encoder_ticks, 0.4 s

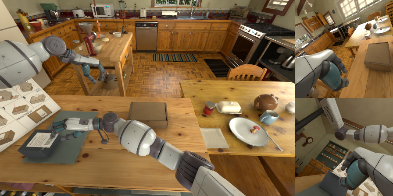R joints 58 -5 -72 73 137 -43 -95, 431 492 104, -32 81 -50, -17 47 87, 25, tips 21 35 153, 30 81 155, 6 81 154. L joints 86 69 -66 94 98 -57 -18, 733 394 250, 2 -9 -100, -78 62 -7, 19, tips 22 -38 153, 30 -78 155, 6 -78 155. Torso joints 525. Base. Head 9 41. Camera 165 12 647, 74 11 -66, 15 -99 0
2705,1993,1227,2876,3602,1563,971,25,21,35,153,30,81,155,6,81,154,3030,2832,1297,3121,3167,1399,1847,19,22,-38,153,30,-78,155,6,-78,155,525,0,0,2048,2147,2517

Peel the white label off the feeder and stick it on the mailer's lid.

2731,1958,1171,2832,3678,1594,912,26,21,35,153,30,81,155,6,81,154,3030,2832,1297,3121,3167,1400,1847,19,22,-38,153,30,-78,155,6,-78,155,525,0,0,2048,2147,2517
